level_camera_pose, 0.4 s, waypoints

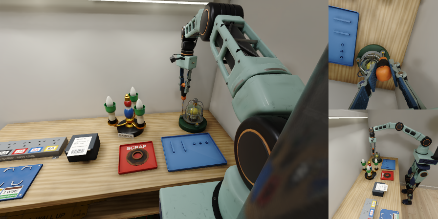R 121 343 822, 0 100 1, -59 0 81, 31. Base. Camera 580, 1 51 86, 100 -2 0
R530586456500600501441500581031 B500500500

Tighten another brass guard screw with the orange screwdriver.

R530588456500600500487500599000
